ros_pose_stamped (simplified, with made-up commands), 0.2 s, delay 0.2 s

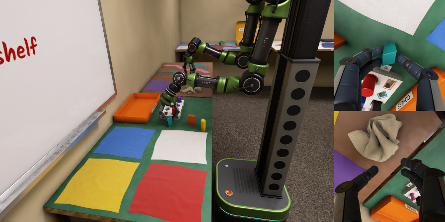R 473 -341 152, -1 0 -100, -70 71 1, 43, tips 0 -30 145, 12 30 147, -12 30 147. L 529 177 53, 0 0 -100, 94 33 0, 27, tips 0 22 145, 12 -22 147, -12 -22 147. Base. Camera 314 1162 614, 20 -87 -46, -98 -20 -6
right_pose: {position: {x: 0.4733, y: -0.3407, z: 0.1523}, orientation: {x: 0.379, y: -0.925, z: -0.003, w: 0.003}}
right_gripper: {position: 0.0435}
right_thumb: {thumb_x: 0.0000, thumb_y: -0.0305, thumb_z: 0.1450}
right_index: {index_x: 0.0115, index_y: 0.0300, index_z: 0.1467}
right_middle: {middle_x: -0.0115, middle_y: 0.0302, middle_z: 0.1467}
left_pose: {position: {x: 0.5294, y: 0.1768, z: 0.0529}, orientation: {x: 0.579, y: 0.815, z: 0.001, w: 0.002}}
left_gripper: {position: 0.0269}
left_thumb: {thumb_x: 0.0000, thumb_y: 0.0223, thumb_z: 0.1453}
left_index: {index_x: 0.0115, index_y: -0.0218, index_z: 0.1466}
left_middle: {middle_x: -0.0115, middle_y: -0.0215, middle_z: 0.1466}
base: {forward: 0.0000, left: 0.0000, turn_left: 0.000}

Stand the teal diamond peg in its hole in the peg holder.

right_pose: {position: {x: 0.4732, y: -0.3406, z: 0.1524}, orientation: {x: 0.379, y: -0.925, z: -0.002, w: 0.003}}
right_thumb: {thumb_x: 0.0000, thumb_y: -0.0305, thumb_z: 0.1449}
right_index: {index_x: 0.0115, index_y: 0.0302, index_z: 0.1467}
right_middle: {middle_x: -0.0115, middle_y: 0.0303, middle_z: 0.1467}
left_gripper: {position: 0.0054}
left_thumb: {thumb_x: 0.0000, thumb_y: 0.0207, thumb_z: 0.1454}
left_index: {index_x: 0.0115, index_y: -0.0142, index_z: 0.1467}
left_middle: {middle_x: -0.0115, middle_y: -0.0171, middle_z: 0.1467}
base: {forward: -0.0002, left: -0.0001, turn_left: 0.000}
